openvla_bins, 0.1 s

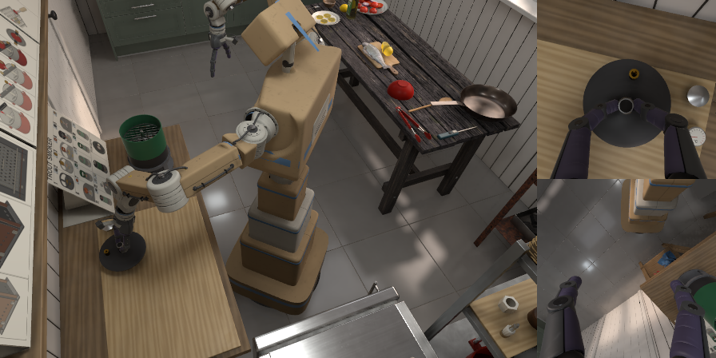R -198 -479 1582, -1 64 77, -39 71 -59, 126, tips 0 -74 146, 0 74 147. L -515 228 1317, -32 76 57, -59 -63 51, 16, tips 0 16 145, 0 -17 146. Base. Camera 2148, 2 -64 -77

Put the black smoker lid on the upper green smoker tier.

128 128 128 128 128 128 255 128 128 128 128 128 128 129 111 128 128 136 138 3 128 128 128 128 128 128 128 128 128
